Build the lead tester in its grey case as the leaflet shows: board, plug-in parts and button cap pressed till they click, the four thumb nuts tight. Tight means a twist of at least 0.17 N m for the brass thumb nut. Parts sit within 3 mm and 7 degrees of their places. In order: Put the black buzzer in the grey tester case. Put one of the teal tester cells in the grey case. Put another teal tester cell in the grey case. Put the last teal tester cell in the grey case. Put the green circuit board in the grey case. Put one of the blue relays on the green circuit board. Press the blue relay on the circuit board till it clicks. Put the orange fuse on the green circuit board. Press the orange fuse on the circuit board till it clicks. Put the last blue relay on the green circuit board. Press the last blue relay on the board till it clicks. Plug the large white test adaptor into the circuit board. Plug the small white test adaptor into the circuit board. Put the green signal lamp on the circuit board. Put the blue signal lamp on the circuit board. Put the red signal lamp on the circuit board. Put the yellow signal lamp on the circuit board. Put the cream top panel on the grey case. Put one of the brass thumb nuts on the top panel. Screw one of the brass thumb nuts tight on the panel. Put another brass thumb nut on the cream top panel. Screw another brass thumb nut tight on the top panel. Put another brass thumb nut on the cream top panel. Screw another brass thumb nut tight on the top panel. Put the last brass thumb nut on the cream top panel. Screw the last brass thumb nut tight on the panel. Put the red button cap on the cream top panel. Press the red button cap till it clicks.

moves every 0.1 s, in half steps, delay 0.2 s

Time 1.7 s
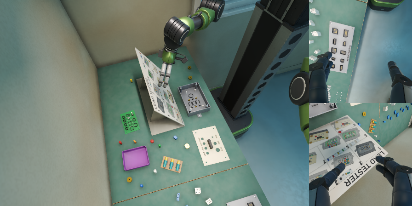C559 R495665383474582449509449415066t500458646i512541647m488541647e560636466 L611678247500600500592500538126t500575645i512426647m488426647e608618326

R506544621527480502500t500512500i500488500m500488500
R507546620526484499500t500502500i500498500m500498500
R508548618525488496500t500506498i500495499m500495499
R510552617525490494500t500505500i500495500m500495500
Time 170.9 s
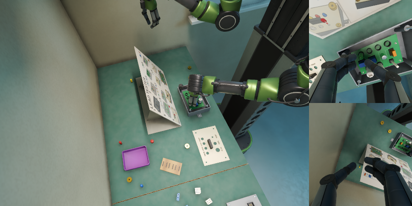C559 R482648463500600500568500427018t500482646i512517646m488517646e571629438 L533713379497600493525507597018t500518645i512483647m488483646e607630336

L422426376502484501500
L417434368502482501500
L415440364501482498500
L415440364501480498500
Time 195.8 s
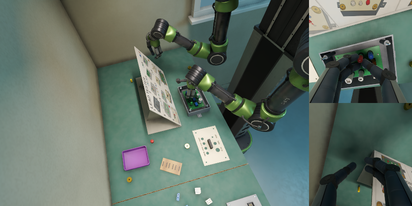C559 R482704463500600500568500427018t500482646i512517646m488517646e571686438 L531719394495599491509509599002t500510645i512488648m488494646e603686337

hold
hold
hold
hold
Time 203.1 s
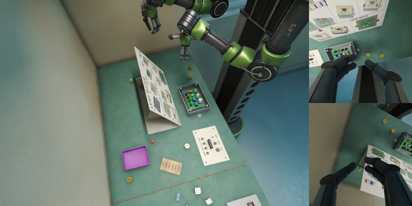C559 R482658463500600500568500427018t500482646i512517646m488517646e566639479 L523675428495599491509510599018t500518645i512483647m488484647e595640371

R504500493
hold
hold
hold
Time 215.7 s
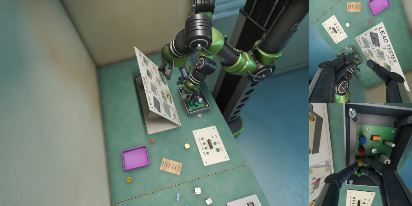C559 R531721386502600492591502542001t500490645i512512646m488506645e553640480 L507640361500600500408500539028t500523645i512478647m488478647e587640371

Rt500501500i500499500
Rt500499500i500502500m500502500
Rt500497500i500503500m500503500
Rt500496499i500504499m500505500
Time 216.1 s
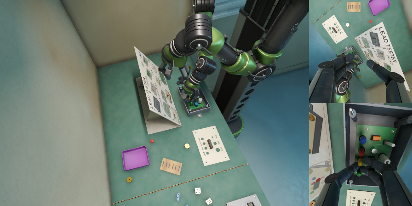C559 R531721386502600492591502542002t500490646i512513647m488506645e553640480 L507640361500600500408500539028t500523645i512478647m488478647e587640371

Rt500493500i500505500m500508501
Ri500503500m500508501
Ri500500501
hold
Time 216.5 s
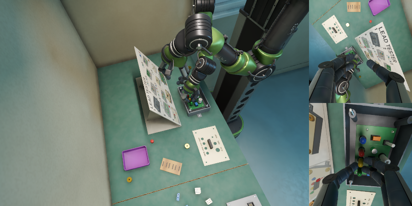C559 R531721386502600492591502542013t500484645i512516646m488512646e553640480 L507640361500600500408500539028t500523645i512478647m488478647e587640371

Ri500501501m500502500
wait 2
R502478501
R502456501i500502500m500502501
R502440501
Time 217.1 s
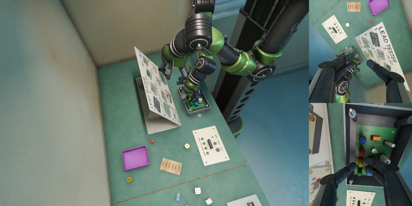C559 R531721386502600492591502542017t500482646i512516647m488516646e553640480 L507640361500600500408500539028t500523645i512478647m488478647e587640371

R502440501
R502456501i500500499
Ri500499500
hold
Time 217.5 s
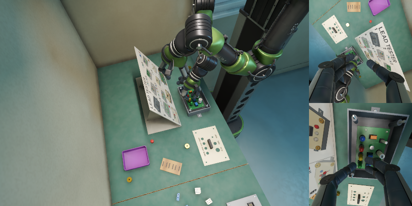C559 R531711386502600492591502542019t500482646i512518647m488518647e553640482 L507640361500600500408500539028t500523645i512478647m488478647e587640371

hold
B500501500
B498508500
B495521500
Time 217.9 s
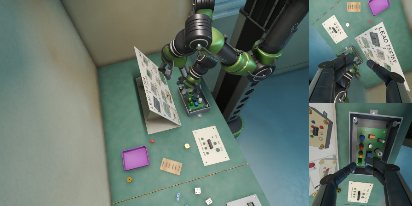C559 R531710386502600492591502542018t500482646i512517647m488518647e553640482 L507640361500600500408500539028t500523645i512478647m488478647e587640370

B491535501
B488547501
B486554501
B486557501
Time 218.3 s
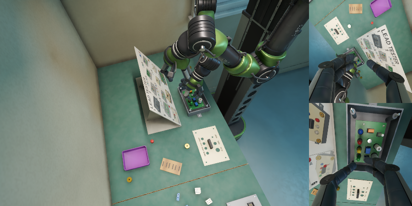C559 R537710379502600492591502542018t500482646i512517647m488518647e561640472 L512640354501600499408501538028t500523645i512478647m488478647e595640360

B487553501
B490544500
B493531500
B496517500
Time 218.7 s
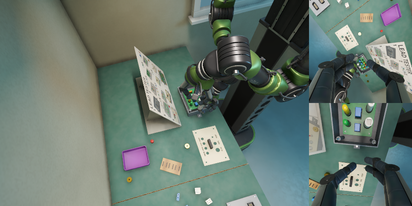C559 R552710358501600493590502543018t500482646i512517647m488518647e574640453 L528640332500600500408500538028t500523645i512478647m488478647e608640342

hold
hold
hold
hold
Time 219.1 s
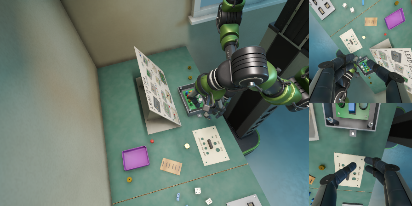C559 R555710353502600492590502543018t500482646i512517647m488518647e577640450 L531640328500600500408500538028t500523645i512478647m488478647e611640338

hold
hold
hold
hold
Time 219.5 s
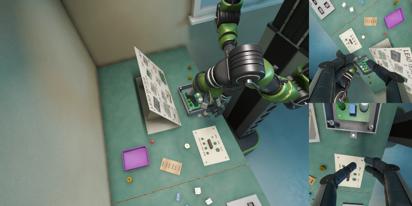C559 R555710353502600492590502543018t500482646i512517647m488518647e576640450 L531640328500600500408500538028t500523645i512478647m488478647e611640338

hold
R497498477500504500500
R494500443503510499500
R487502395507522500500
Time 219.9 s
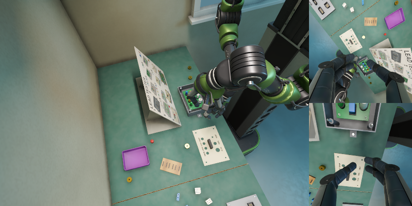C559 R555710353502600492590502543018t500482646i512517647m488518647e576640449 L531640328500600500408500538028t500523645i512478647m488478647e611640338

R483508363511530502500
R484520358511532502500
R487534381511528502500
R491542428506518501500
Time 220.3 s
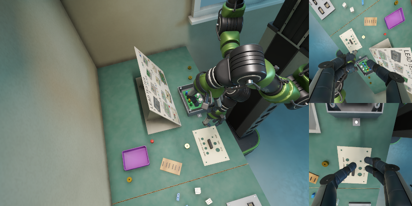C559 R553711336501600496595500531018t500482646i512517647m488518647e575638423 L531640329500600500408500538028t500523645i512478647m488478647e611640338

R498540468
R500528496
hold
hold
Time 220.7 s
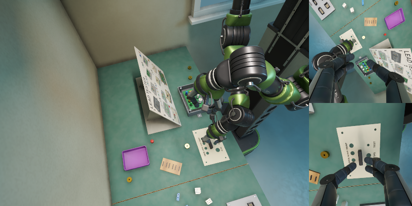C559 R551718323500600501598500521018t500482646i512517647m488518647e574634408 L531640328500600500408500538028t500523645i512478647m488478647e611640338

hold
hold
hold
hold
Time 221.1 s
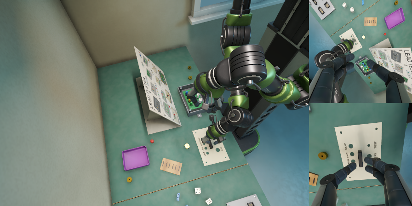C559 R551719323500600500598500521018t500482646i512517647m488518647e574634408 L531640328500600500408500538028t500523645i512478647m488478647e611640338

hold
hold
hold
R501516503
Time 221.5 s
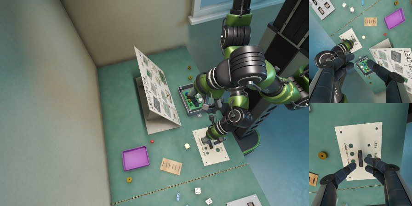C559 R551719323500600500598500521018t500482646i512517647m488518647e574634408 L531640328500600500408500538028t500523645i512478647m488478647e611640338

R502532501
R503544502
R503544502
R501530503
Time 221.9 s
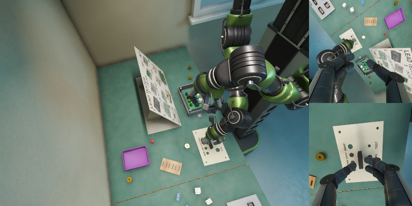C559 R551724323500600500598500521018t500482646i512517647m488518647e574633405 L531640328500600500408500538028t500523645i512478647m488478647e611640338

R501516503
hold
Rt500504500i500495500m500495500
Rt500505500m500494500
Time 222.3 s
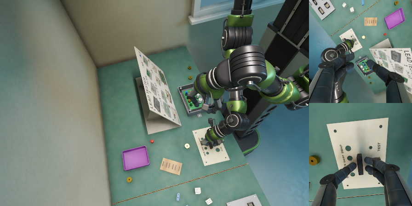C559 R551728323500600500598500521018t500482646i512517647m488518647e574632403 L531640328500600500408500538028t500523645i512478647m488478647e611640338

Rt500505500i500494500m500494500
Rt500505500i500494500m500494500
Rt500501500i500499500m500498500
Rt500505498i500496498m500495498
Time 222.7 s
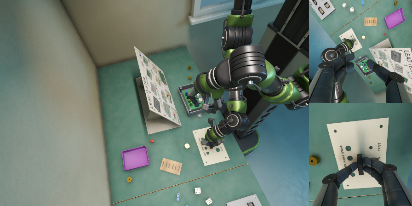C559 R551728323500600500598500521009t500486646i512512648m488512648e574632403 L531640328500600500408500538028t500523645i512478647m488478647e611640338

Rt500510495i500492496m500492496
Rt500514493i500490495m500490495
Rt500513494
Ri500490496m500489496
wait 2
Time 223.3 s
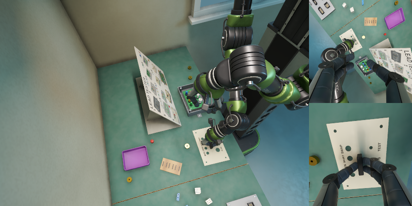C559 R551728323500600500598500521007t500488645i512512646m488512647e574632403 L531640328500600500408500538028t500523645i512478647m488478647e611640338

R502472501
R500444504
R497406521
R490386548
R482398589500498500500
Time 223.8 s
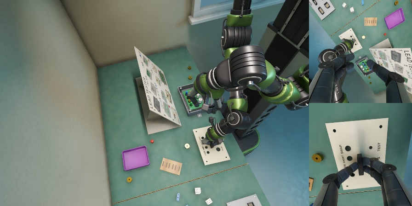C559 R551720324500600500598500521007t500488645i512512646m488512647e574634408 L531640328500600500408500538028t500523645i512478647m488478647e611640338

R473426625500496500500
R468460653
R466482661500496500500
R466494664
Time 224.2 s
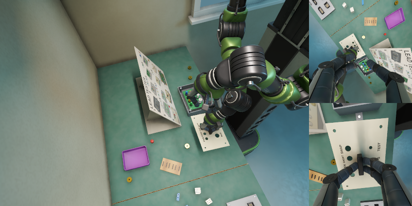C559 R547706341500600499597500522007t500488645i512512646m488512647e575640431 L531640328500600500408500538028t500523645i512478647m488478647e611640338

R466500664502496501500
R467500662502496501500
R468504657
R472510642500498500500
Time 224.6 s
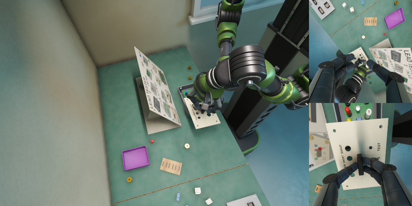C559 R541705369500600499597500525007t500488645i512512646m488512647e580639457 L531640328500600500408500538028t500523645i512478647m488478647e611640338

R478518617
R486526575
R494528538
R499522513
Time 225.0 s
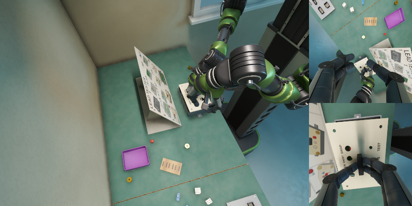C559 R537708391501600499597499525007t500488645i512512646m488512647e590634471 L531640329500600500408500538028t500523645i512478647m488478647e611640338

hold
hold
hold
hold
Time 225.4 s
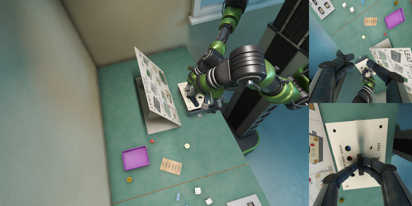C559 R536711392501600499597500525007t500488645i512512646m488512647e591634472 L531640328500600500408500538028t500523645i512478647m488478647e611640338

hold
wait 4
R501502498500498496500
R501506498502498492500
R499506497502498492500
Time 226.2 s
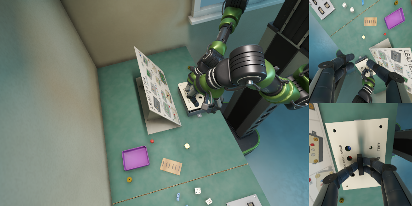C559 R536711392501600499597499526007t500488645i512512646m488512647e591634472 L531640328500600500408500538028t500523645i512478647m488478647e611640338

R501502498
hold
hold
hold
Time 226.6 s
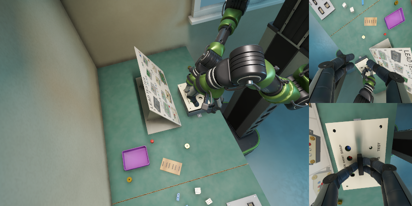C559 R536712392505600500596495526007t500488645i512512646m488512647e591635470 L531640328500600500408500538028t500523645i512478647m488478647e611640338

Rt500511496i500489496m500488495
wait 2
R502504501
R502508501498500499500
R502514501
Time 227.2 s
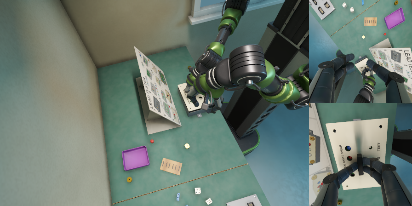C559 R536712392505600500596495526007t500487645i512511647m488511647e591635470 L531640328500600500408500538028t500523645i512478647m488478647e611640338

R503514499
hold
hold
R502500501
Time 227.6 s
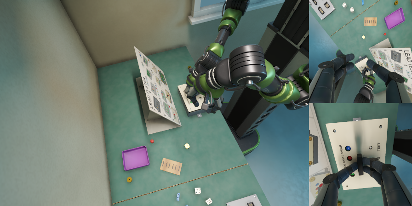C559 R536714392505600500596495526007t500487645i512511647m488511647e591635469 L531640328500600500408500538028t500523645i512478647m488478647e611640338

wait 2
R502502501
R502508501
R502510501
R502512501
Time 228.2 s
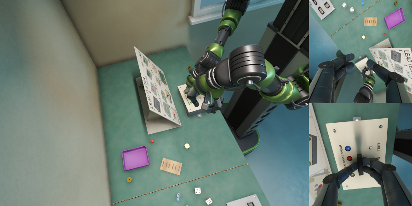C559 R536715392505600500596495526007t500487645i512511647m488511647e591635469 L531640328500600500408500538028t500523645i512478647m488478647e611640338

hold
hold
hold
hold
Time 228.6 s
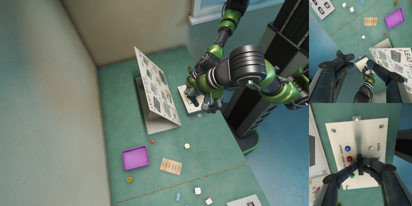C559 R536717392505600500596495526007t500487645i512511647m488511647e591635469 L531640328500600500408500538028t500523645i512478647m488478647e611640338

Rt500506498i500495498m500494498
Rt500501500i500499500m500499500
Rt500498500i500502500m500502500
Rt500497500i500503500m500503500
Rt500496499i500504499m500504499
Rt500496500i500504500
Rt500498500m500504500
hold
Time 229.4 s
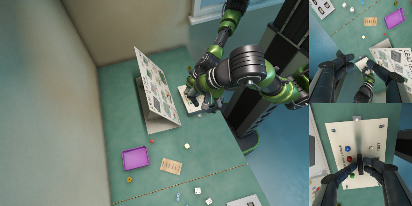C559 R536717392505600500596495526016t500483645i512516646m488515647e591635469 L531640328500600500408500538028t500523645i512478647m488478647e611640338

R502486501m500501500 L491502495
R502464501500502500500 L469508482500496500500
R492432514505504503500t500495500i500506500m500505500 L436516462500492500500
R479402536513508510500 L402524445500486500500
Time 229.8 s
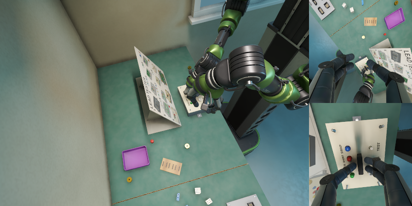C559 R536715392505600500596495526018t500482645i512517647m488517647e591635469 L529641328500600500407500538028t500523645i512478647m488478647e609640338

R463384559520514517500 L378530431500482500500
R454378578526518522500t500498500i500502500 L366534424499480502500
R448382588530520527500 L361534421499478502500
R446384591533522531500 L361534421499476502500
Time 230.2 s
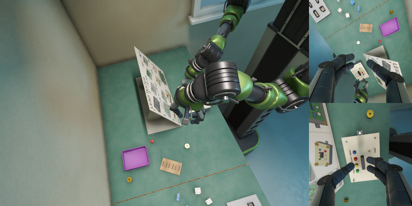C559 R531697400498600509598501519028t500477645i512523647m488522647e594633472 L510646317501600500404501529028t500523645i512478647m488478647e595637333

R445384593534522534500 L363532422499474502500
R444384595533524535500 L363534422498474503500
R444386595532522537500 L361534421498474503500
R444386595532522537500 L361534421498476503500
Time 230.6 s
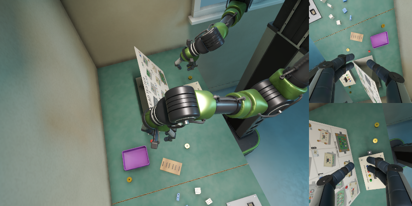C559 R521677417482594528598516508029t500477645i512523647m488522647e598632473 L486652303502600501401502515028t500523645i512478647m488478647e578630326

R446390591530520536500 L365532423498478503500
R448394588525518533500 L371532427498480503500
R455404580520514528500 L383528434498482503500
R462418568517510522500 L406522447498488503500
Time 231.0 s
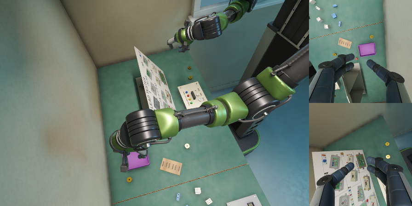C559 R511658433468583545594535501029t500477645i512523647m488522647e602632471 L462658290502600501400502501028t500523645i512478647m488478647e559616318

R472438551513506517500 L434514461498492503500
R484464530 L466506480
hold
hold
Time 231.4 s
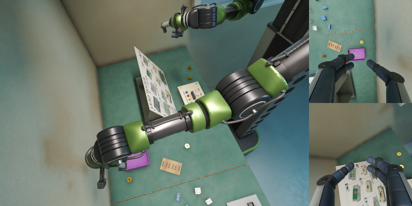C559 R505646443462576553589545499029t500477645i512523647m488522647e606631468 L448662282501600500400501496028t500523645i512478647m488478647e546600313

hold
hold
hold
hold
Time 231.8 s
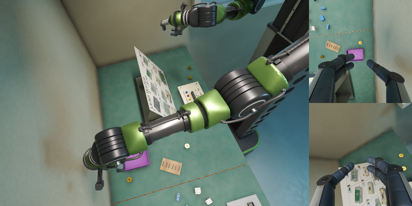C559 R505646443462575553589545500029t500477645i512523647m488522647e606631468 L448662282500600500400500495028t500523645i512478647m488478647e546600313

hold
R503498499
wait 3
R503500499 L503500499
R503506499e498508496 L503504499e498502499
R502516501e498518496 L503514499e498512499
R502528501e498532496 L503526502e498526499
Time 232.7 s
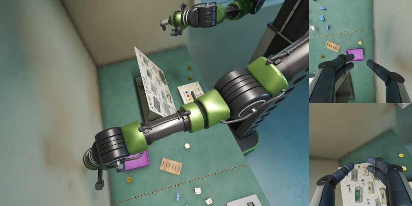C559 R505646443462575553589546500029t500477645i512523647m488522647e606632468 L448662282500600500400500495028t500523645i512478647m488478647e546600313

R502538501e498542496 L503538502e498538499
R503550499e498550496 L502548501e497544501
R503560499e498554499 L502558501e497548498
R502564501e500554500 L502562501e497548498
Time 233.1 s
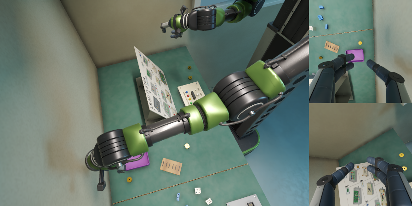C559 R505651443462575553589545500029t500477645i512523647m488522647e606638468 L448667282500600500400500495028t500523645i512478647m488478647e546607313

R503560502e501554498 L502560501e497548498
R503556502e499554497 L503554499e498550499
R504552500e498556496 L503552499e498550499
R503552499e498556496 L504552500e498552499
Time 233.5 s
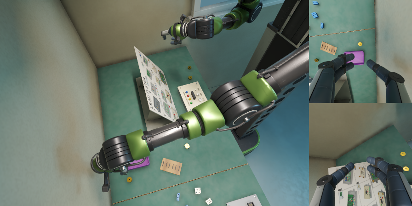C559 R505662443462575554589545500029t500477645i512523647m488522647e606647468 L448678282500600500400500495028t500523645i512478647m488478647e546616313

R502552501e498556496 L503552502e498550499
R502552501e498556496 L502550501e498550499
R502552501e498556496 L502550501e498550499
R502554501e498556496 L502552501e498550499
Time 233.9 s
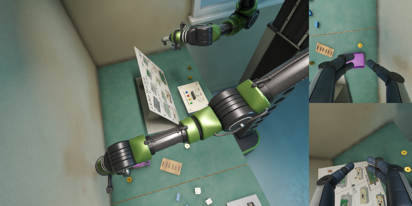C559 R505671443462575553589546500029t500477645i512523647m488522647e606656468 L448687282500600500400500495028t500523645i512478647m488478647e546625313

R503554499e498556496 L503554502e498550499
R503552499e498556496 L504550500e498550499
R503550499e498554496 L503550499e498550499
R502550501e498554496 L503550499e498550499
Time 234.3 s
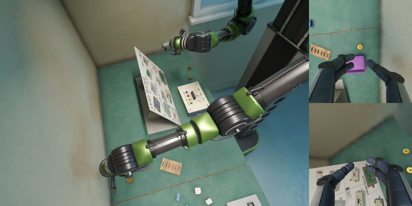C559 R505680443462575554589545500029t500477645i512523647m488522647e606666468 L448697282500600500400500495028t500523645i512478647m488478647e546634313

R502554501e499554497 L502554501e498548499
R502552501e498554496 L502550501e498548499
R502552501e498554496 L502550501e498548499
R502550501e498554496 L502548501e498550499
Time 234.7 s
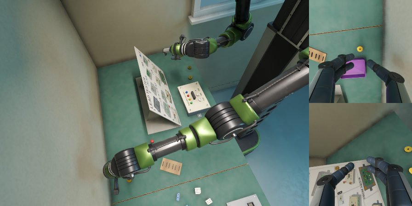C559 R505690443462575553589546500029t500477645i512523647m488522647e606675468 L448706282500600500400500495028t500523645i512478647m488478647e546643313

R502550501e498554496 L502550501e498550499
R503550499e498554496 L502550501e498550499
R503546499e498554496 L503546499e498550499
R503538499e496554495 L503536499e500550500
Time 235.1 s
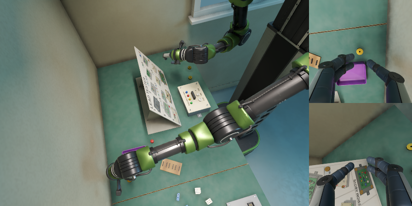C559 R505698443462575553589546500029t500477645i512523647m488522647e606684468 L448715282500600500400500495028t500523645i512478647m488478647e546653313

R502526501e496542495 L503524499e500538500
R502514501 L503514502
hold
hold
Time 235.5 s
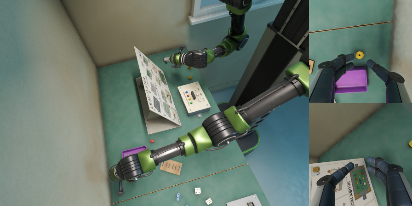C559 R505705443462575553589545500029t500477645i512523647m488522647e606691468 L448721282500600500400500495028t500523645i512478647m488478647e546660313

hold
L503508499
L504516498
L505530496500498500500
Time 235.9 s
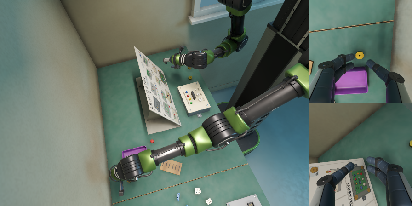C559 R505705443462575553589546500029t500477645i512523647m488522647e606691468 L448722282500600500400500495028t500523645i512478647m488478647e546660313

L504540498
L503540499
L503532499
hold
